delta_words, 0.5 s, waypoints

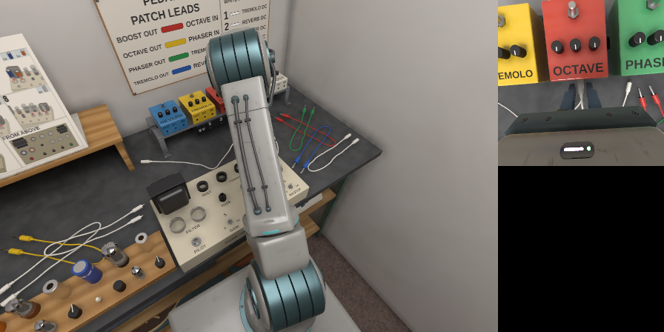R -56 557 771, -20 94 29, 83 1 55, 20. Base. Head -30 50. Camera 666, 0 76 65, 100 0 0

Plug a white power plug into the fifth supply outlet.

R right 70 away 27 cw 7 B500500500
